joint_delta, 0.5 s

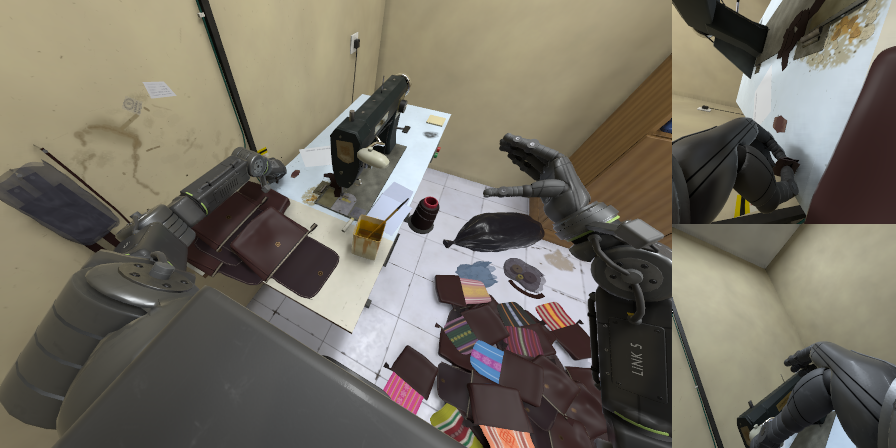R joints 26 31 -16 122 -104 35 -136, 500 -57 1102, 5 99 -13, 90 1 43, 81, tips 13 -10 103, 18 89 104, 3 90 105, -11 90 102, -24 88 86. L joints 25 55 -22 70 51 -43 -28, 573 532 771, 13 40 -91, -95 31 0, 0, tips 15 -30 91, 16 -44 92, 6 -36 61, -8 -34 54, -18 -33 49. Torso joints 667. Camera 119 37 1330, 54 29 -79, 47 -88 0

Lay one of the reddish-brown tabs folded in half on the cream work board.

R501500500500499501502500 L416598529658669494468501t500499499i500500500m500500500r500500500l500500501 T499
